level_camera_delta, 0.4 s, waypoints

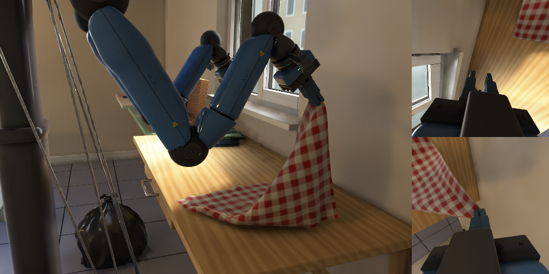R 281 105 818, 65 73 23, 69 -68 24, 2. L 140 135 1232, 55 81 21, -72 59 -37, 23. Base. Camera 1264, 0 25 97, 100 -2 0

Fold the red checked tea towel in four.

R501514498498500503498 L519559473484484517515 B500500500
